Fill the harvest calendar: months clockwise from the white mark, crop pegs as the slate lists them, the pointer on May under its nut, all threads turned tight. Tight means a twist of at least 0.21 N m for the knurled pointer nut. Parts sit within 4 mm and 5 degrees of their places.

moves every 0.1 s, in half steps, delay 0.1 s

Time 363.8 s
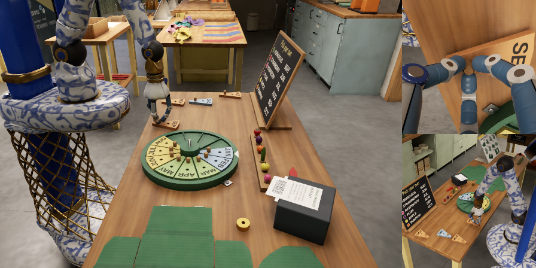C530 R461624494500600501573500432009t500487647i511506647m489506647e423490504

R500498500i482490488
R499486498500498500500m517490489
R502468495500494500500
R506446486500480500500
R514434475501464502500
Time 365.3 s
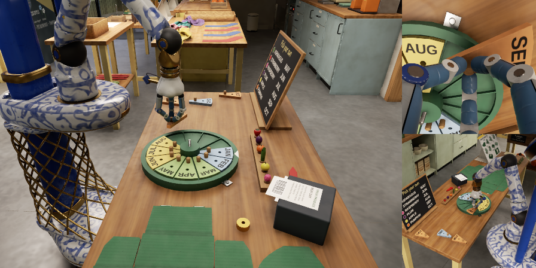C530 R476609467496600507579499561007t500489646i510505646m490506646e422494486

R530500446506420495500
R527502452504430495500
R520512465503448496500
R513522477503466496500
R506528490501482497500
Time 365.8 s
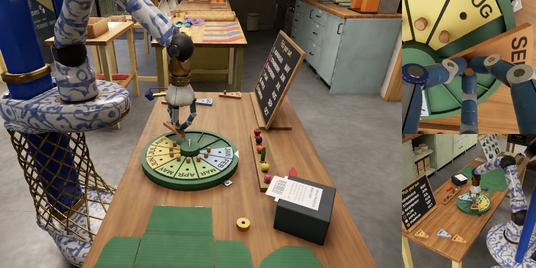C530 R484610454495599509523492597007t500489646i510505646m490506646e425502473

R502526499
R500514500
hold
hold
hold
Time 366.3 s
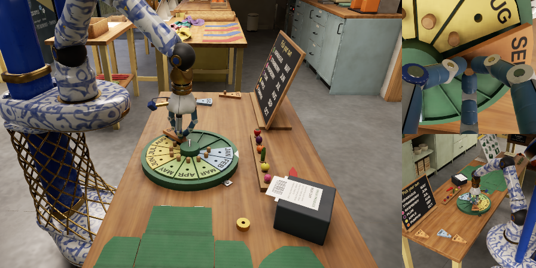C530 R485615452495599509515491599007t500489646i510505646m490506646e427505470

R500500500501510502500
R498502501500518504500
R498510501
R500516500500504500500i481492488m516488489
R500516500
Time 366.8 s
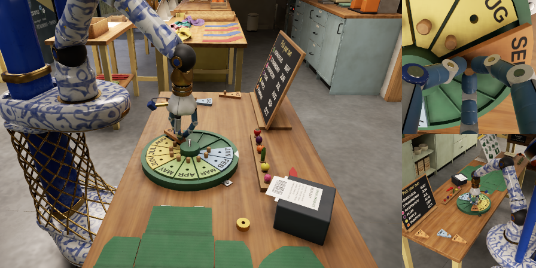C530 R485617452494599510523492597007t500489646i510505646m490506646e428505471

R500512500
R502506499
R503502496
R503502494497500499500
R502502495
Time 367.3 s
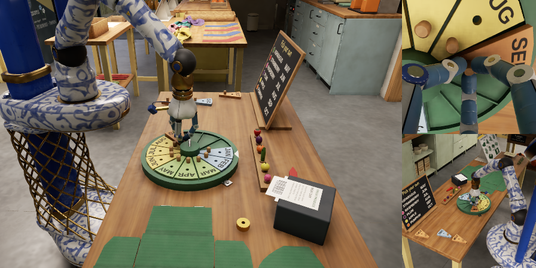C530 R485619452494599510523492597007t500489646i510506646m490506646e429507470

R500502500494500497500
R497504504490500494500
hold
R499502503497500499500
hold
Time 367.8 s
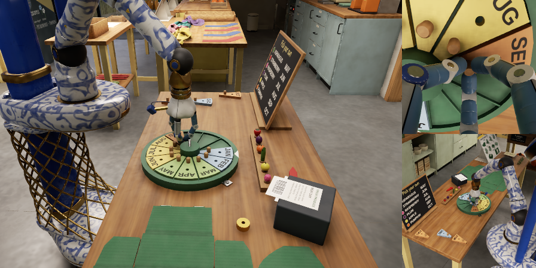C530 R485620452497600504523497597007t500489646i510506646m490506646e429505472

hold
R500500500t500507497i490496495m508494495
Rt500501500i499500500m501500500
Rt500499500i501500500m499500500
R500496500t500499500i501501500m499501500
R500484500t500498499i501501499m499501499
R501472502500502500500t500498499i502501499m498501499
R504472512500506500500
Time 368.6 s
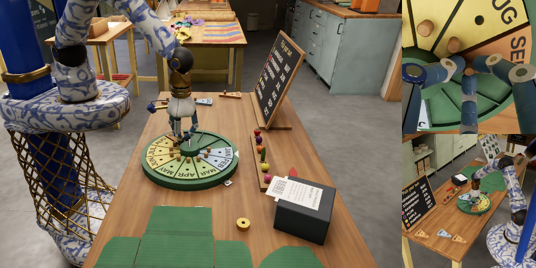C530 R485618452497600504523497597012t500486646i512507646m488507646e428504473

R511480526500514500500t500499500i502501500m498501500
R521490552498526501500t500499501i502501501m498501501
R530496579498538501500t500498501
R539498604498550501500
R544500619498560501500
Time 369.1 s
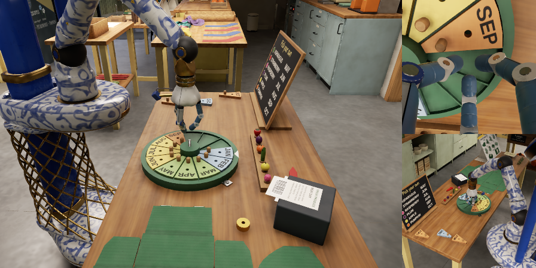C530 R489614462498600503541498591017t500484646i514508646m485509646e430501480

R548500626500562500500
R549498628500562500500
R548498626500562500500
R546500627500564500500
R546500627499564498500
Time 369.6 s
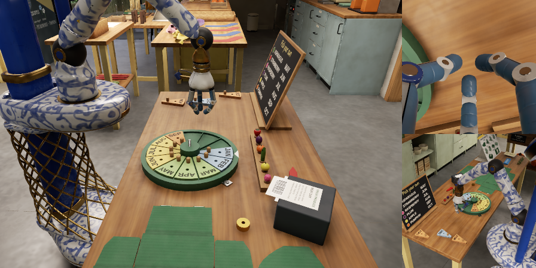C530 R502613496498600502584500555018t500483646i514508646m485509646e439501498

R548500626499562498500
R548500626500562500500
R548500626499562498500
R545498625499562498500
R545498625499562498500
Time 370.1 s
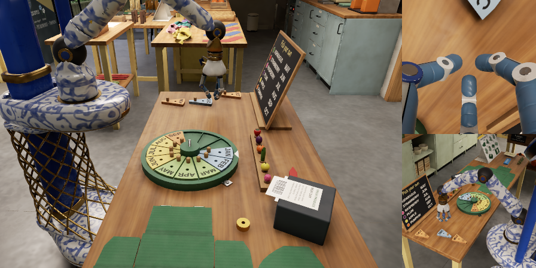C530 R515614530499600501600501499018t500483646i514508646m485509646e447508519

R545500621501562497500
R543500613501558497500
R533502589501544497500
R524506564501532497500t500497500i503502500m497501500
R514512536501518497500
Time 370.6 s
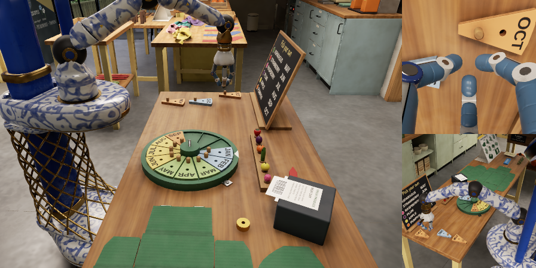C530 R526614560499600500586501449018t500483646i514508646m485509646e453523538

R507518514502508499500m498501500
R502514504
hold
R499498498499500498500
hold
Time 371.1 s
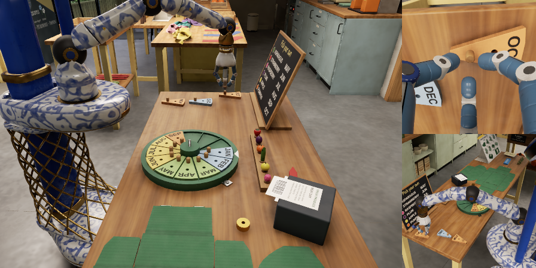C530 R528617565500600501581501441024t500480646i517510646m483510646e455528541

hold
R500514500500502500500
R501528497500504500500t500502500i498499500m502499500
R501532497t500504500i496498500m504498500
R501526497t500504500i496498500m504498500
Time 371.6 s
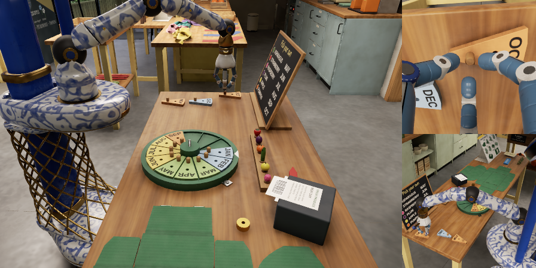C530 R528619565500600500580500440023t500480646i517510646m483510646e455529541

R500518500t500504500i496498500m504498500
R500510500t500504500i496498500m504498500
Rt500504500i496497500m504498500
Rt500504500i496497500m504497500
R500500500500502500500t500501500i498499499m502499499
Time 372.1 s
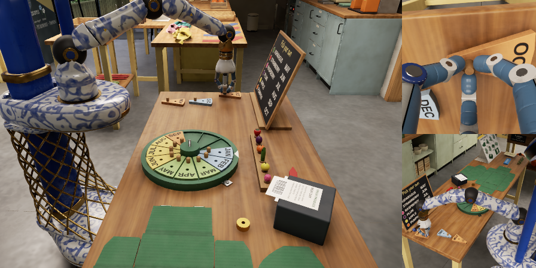C530 R528624565500600500580500440011t500487647i512507647m488507647e456531541

Rt500506497i492495495m508495495
Rt500511494i485491490m515492490
Rt500514491i481489487m519490487
R500496500t500514492i482490488m518490488
R498482496500498500500t500513493
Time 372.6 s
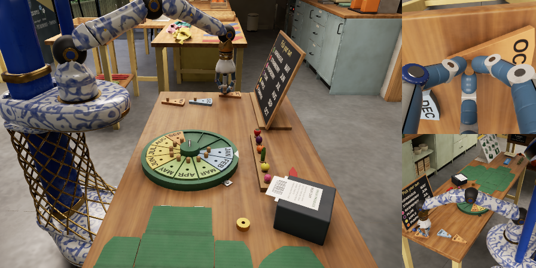C530 R528624565500600500579500439007t500489646i510506646m490506646e456531541

R496464488500494500500
R489450465502486499500
R479446439503476501500
R471460407503464501500
R464482383503454501500
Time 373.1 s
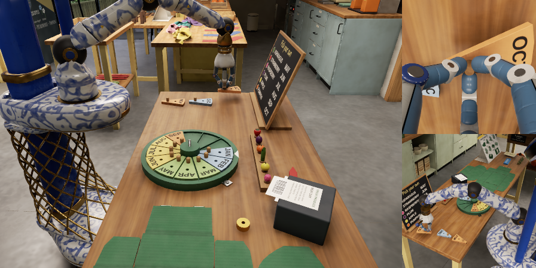C530 R526615557501600501585500448007t500489645i511506646m491506646e453521536

R459496370503450501500
R457500367502448499500
R457500367502446499500
R457498367502446499500
R459500366502446499500i481491488m516489489
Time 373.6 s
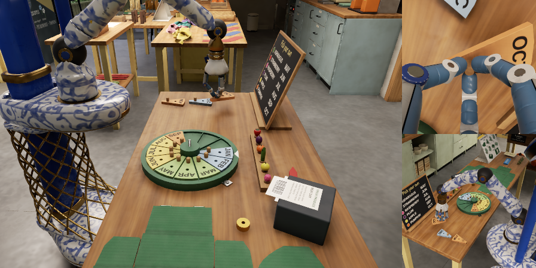C530 R515613524501600505600499492007t500489645i511506646m491506646e446507515

R458500364502446499500
R457500367502448499500
R457500367502448499500
R457500367503446496500
R457498367503446496500
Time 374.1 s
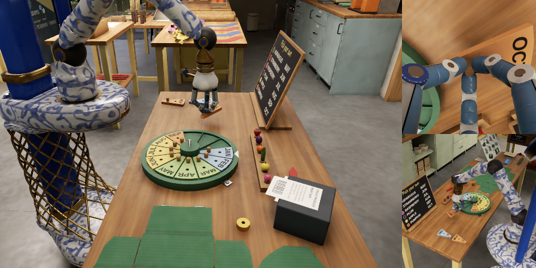C530 R504613488500600508591496540007t500489645i510506646m490506646e438502493

R459498375501450497500
R464500388501456497500
R472502416501466497500
R482506444501476497500
R492512472
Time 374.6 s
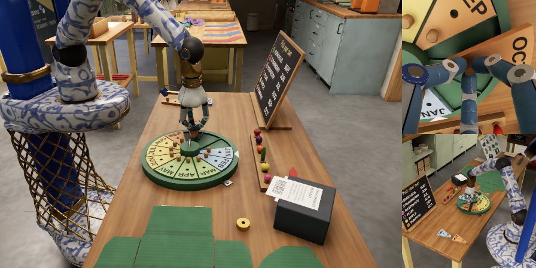C530 R494613457500599511566492574007t500489645i510506646m490506646e431504475

R497518490
R499512498
hold
hold
R501508502501508502500
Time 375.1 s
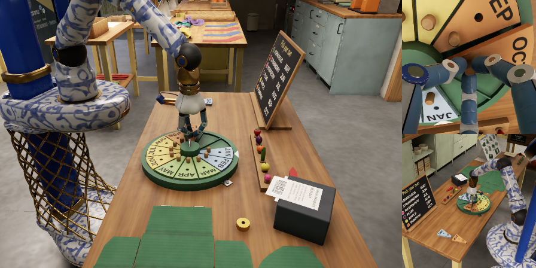C530 R493616454501599511562491578007t500489645i510506646m490506646e431506473

R501518502502514504500
R501518502501512502500
R500512500
R498506496
R499502494498500501500
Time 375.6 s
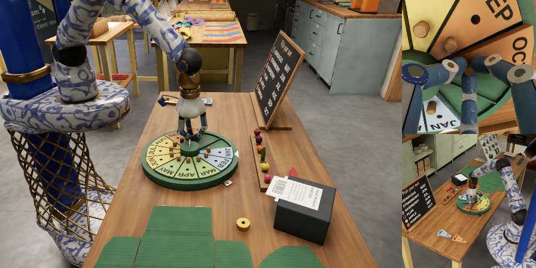C530 R493619454500599512568492573007t500489645i510506646m490506646e433508472

R499500494
R500502496496500500500
R502504499491500500500
R502504504488500499500
R500504504
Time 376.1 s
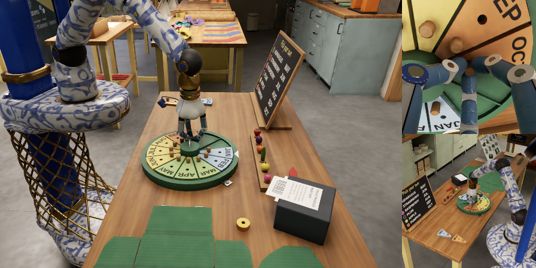C530 R493620453500600508568495573007t500489645i510506646m490506646e434508473

hold
hold
R499502503t500506497i490496495m508494495
R499500503t500501500i499500500m501500500
Rt500499500i501500500m499500500
R500498500t500499500i501501500m499501500
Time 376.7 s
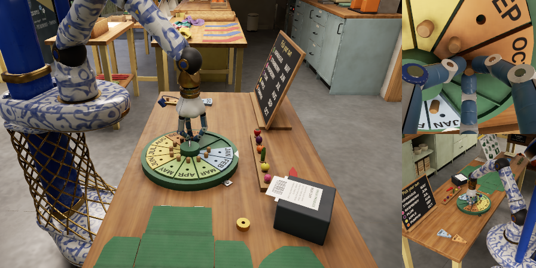C530 R493620453500600505568497573009t500488646i511506646m489506646e434507475

R500484500t500498499i502501499m499501499
R499470503498500501500t500498499m499501499
R496470513498506501500m499501500
R491480530500514500500t500499500i501501500m498501500
R481490559501526502500t500498501i502501501m498501501
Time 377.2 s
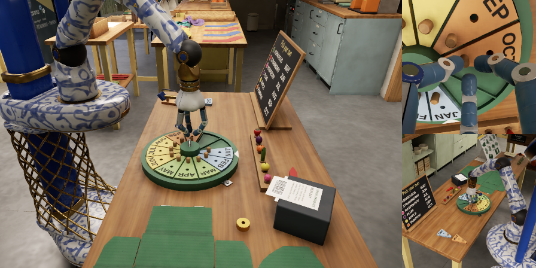C530 R492615455500600504571497571014t500485645i513507645m488507646e432504477

R473496586499540503500m498501501
R466500612499550503500
R460500627500558500500
R459498632500560500500
R458498635499562503500
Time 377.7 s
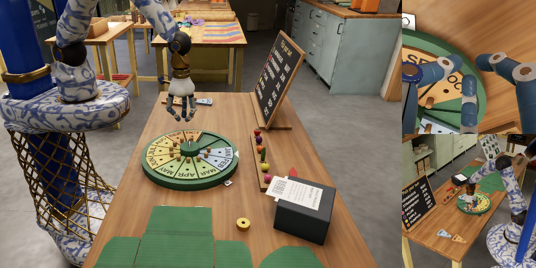C530 R483614482501600502594499535017t500483646i515508646m486509647e428495492

R460500634500562504500
R460500634501562502500
R459498632501560502500
R459498632501560502500
R460500631500560500500
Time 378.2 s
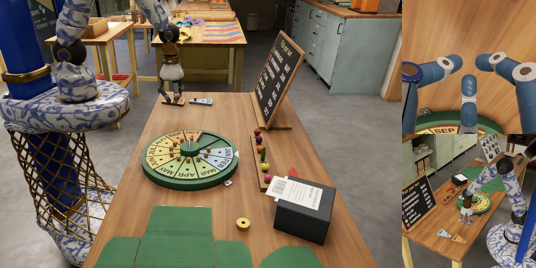C530 R472614518500600501598500478017t500483646i515508646m486509647e421489512

R462500621500556500500
R469500600503546501500
R477504573503534501500t500497500i503502500m497501500
R487512540503520501500
R495518516m498501500
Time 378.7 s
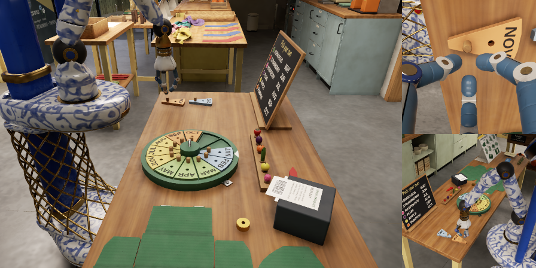C530 R464614544500600500580500440020t500482646i516509646m484509647e417488525

R499514503500502500500
hold
hold
R500498500
R500502500
R500514500
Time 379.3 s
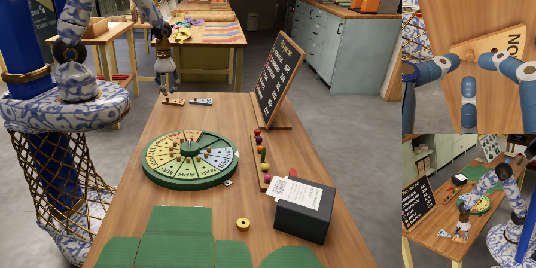C530 R464617545500600500579500439024t500480646i518510646m483510647e418489527

R502526499t500502500i498499500m502499500
R502528499t500504500i496498500m504498500
R500524500m504498500
R499516498t500504500i496498500m505498500
R500510500t500504500i496498500m505497500
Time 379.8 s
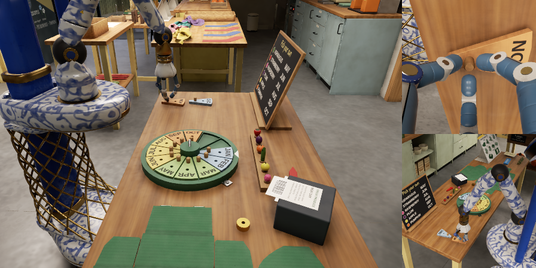C530 R464622545500600500579500439017t500484646i515509646m486508647e423492529

R500504500502502499500t500504500i496498500m505497500
Rt500504501i496497500m505497500
Rt500502499i496498498m505497497
Rt500508495i489494493m511493492
Rt500513492i483490488m518490487
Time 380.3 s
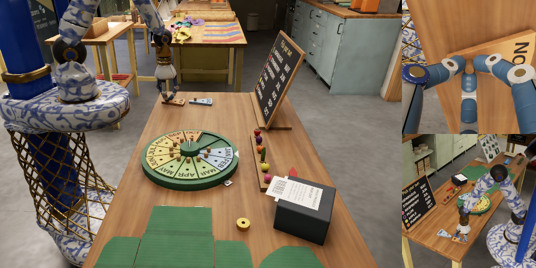C530 R464624545500600500578500438009t500487647i512507647m490506648e424492529

Rt500514492i482490488m518490488
R499498498
R501484497
R504466491500496500500
R511440469500490500500i483489489
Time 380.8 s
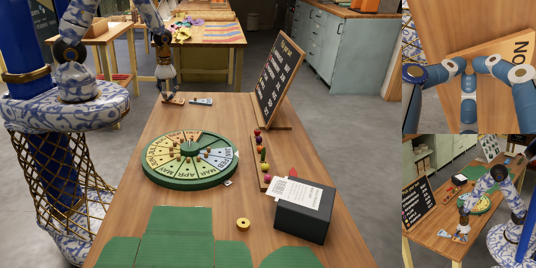C530 R464622545500600500578500438007t500488646i511506646m491505646e423491528

R520424447500484500500
R532434418502474499500
R540456395501466497500
R548478380501462497500
R548492376501460497500
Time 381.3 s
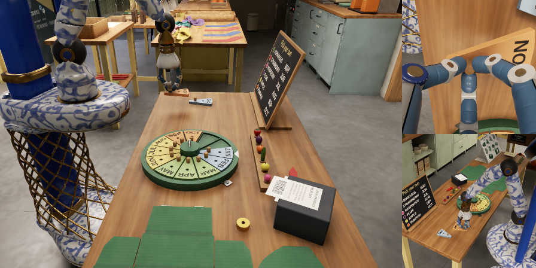C530 R470607528501600502589500454007t500488646i511506646m491505646e414486517

R547500374501460497500
R547500374501460497500
R548500376500460496500
R548500376500458496500e538524451
R548500376500458496500
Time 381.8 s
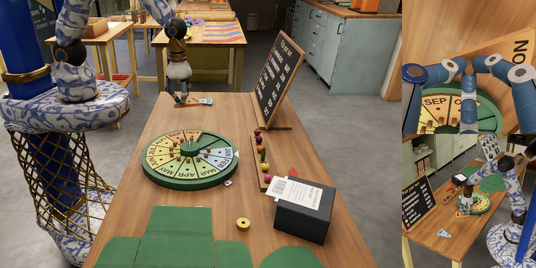C530 R483606495502600506599498490007t500488646i511506646m491505646e422490504

R546502377501460493500i482489488m516493490
R545502379501462493500
R543500385499462494500
R538502404500468496500
R527508427500476496500
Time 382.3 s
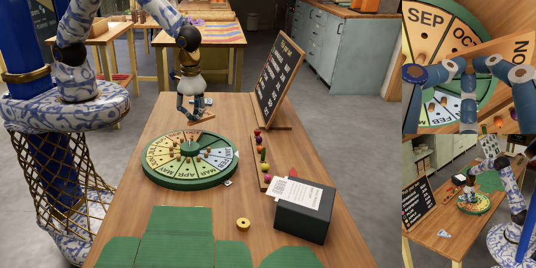C530 R496606462504599509596493527006t500488646i511507646m492504646e432500487

R518524457498486496500i483488488
R510538481498492496500
R504538495
R499530498
R498516501
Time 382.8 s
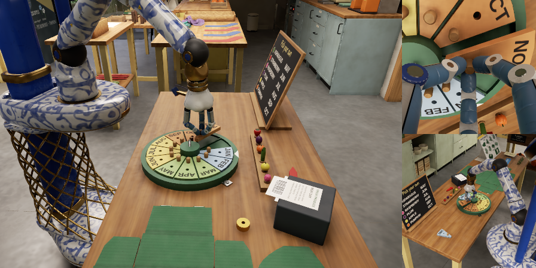C530 R500613451506599510591491539006t500488646i511507646m492504646e437507478

hold
hold
R500500500i483487487m516494490
R500502500
R502508499500502500500
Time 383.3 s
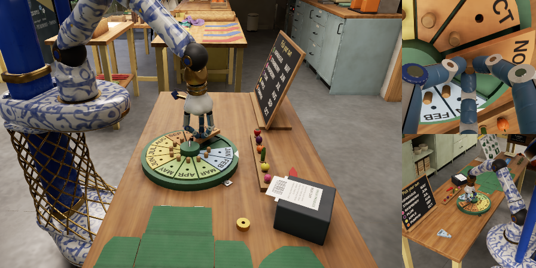C530 R500615451506599510592491539006t500488646i511506646m492504646e437508478

R501516497500504500500t500511494i485489490m513495493
R501516497t500509495i488490492m510497495
R500512500
R499506498
R497502495498500501500
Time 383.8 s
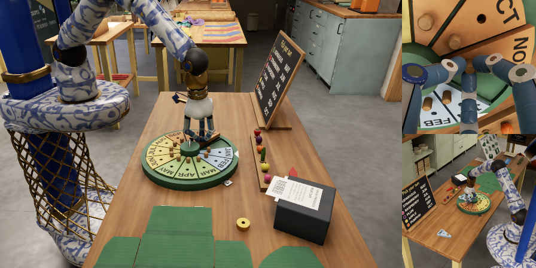C530 R501619451506599510592491538007t500488646i512506646m492505646e438510477

R495502494
R495502496496500502500
R500502500493500504500
R503504505489500506500
hold
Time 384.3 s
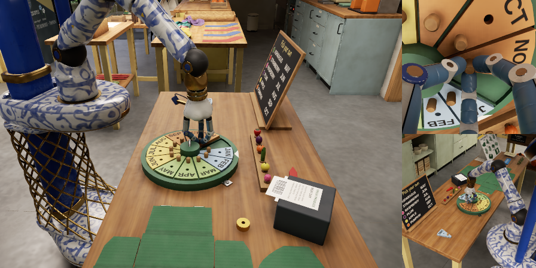C530 R500619450504600507592493538007t500488646i512506646m492505646e439510478

hold
Rt501511494i486489490m512496493
Rt501510495i486489491m511496494
Rt501508496i489491493m509497495
R500500500t500503499i496497498m503499499
Rt500499500i501500500m499500500
R500498500t500499500i501500500m499501500
R500496500t500498500i502501500m499501500
R500484500t500498500m498501500
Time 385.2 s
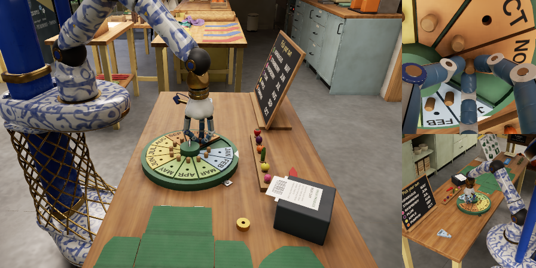C530 R500620450503600504592496538010t500486646i513508646m490505646e440510480

R501470502
R498472514m497502500
R498480530t500499500i501500500m497502500
R498490560499502503500t500499500m497502500
R495496590t500498500
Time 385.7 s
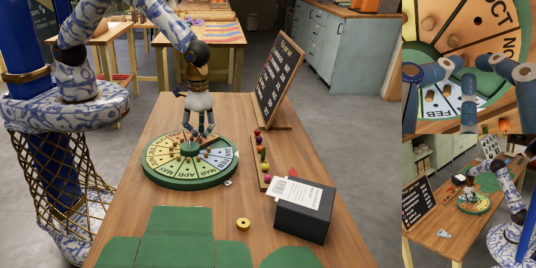C530 R500614454503600503592496538015t500484646i514508646m487507646e438506483

R493500616498504501500
R492500631500504500500i500501500
R491498638501504502500
R492498640501504502500
R491500638499504503500
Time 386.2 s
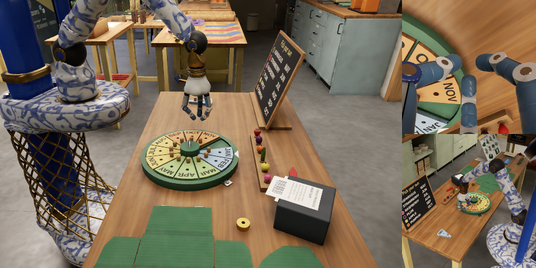C530 R498614484502600502594498535018t500483646i515509646m485508646e436499498

R490500636499504503500
R493498637500504500500
R493498637500504500500
R491500633501504502500
R491500625501504502500
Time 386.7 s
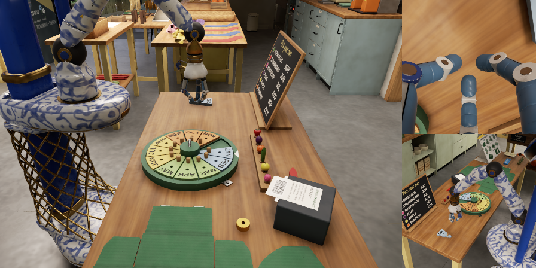C530 R496614521501600500595499531018t500483646i515509646m485508646e434497515

R494500600
R495504573500502500500t500497500i503501500m497502500
R497512542
R499518519
R500514504
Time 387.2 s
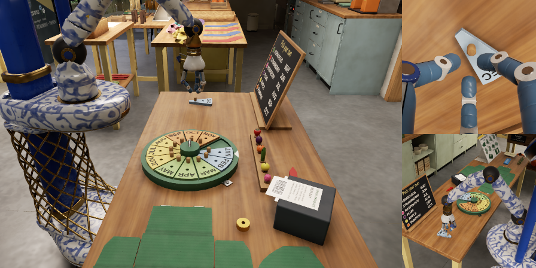C530 R494615545500600499596500528023t500480646i517510646m483510646e435499526

hold
hold
hold
R499512498500502500500
R499526498t500501500i498499500m502499500
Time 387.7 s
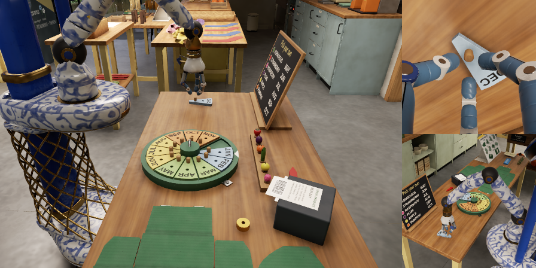C530 R494617546500600500596500528025t500480646i518510646m482510646e436500527

R500530500t500503500i496498500m504498500
R500524500
R499516498t500503501i496498500m504498500
R500508500t500503501i496498500m504498500
R500504500t500504500i496498500m504498500
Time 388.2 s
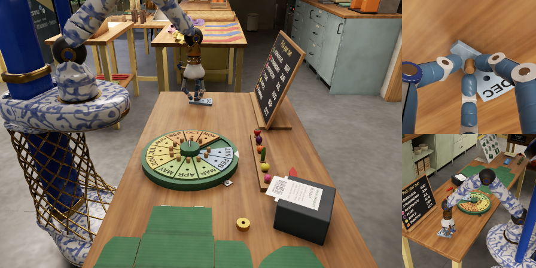C530 R494623545500600500596500528016t500483647i513508647m487508646e439503528

R500502500500502500500t500505500i496497500m504498500
Rt500505500i495497500m504497500
Rt500501499i498499499m501499499
Rt500506496i491495494m508495495
Rt500511493i484491489m515491490
R500496500t500515492i481489487m519490487
